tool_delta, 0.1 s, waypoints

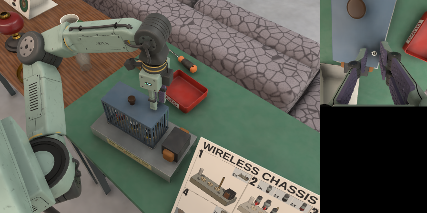R -22 632 481, 0 100 -1, 38 1 92, 22. Base. Camera 833, -1 81 59, 100 2 0

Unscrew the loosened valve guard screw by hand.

R500499500500500588500 B500500500
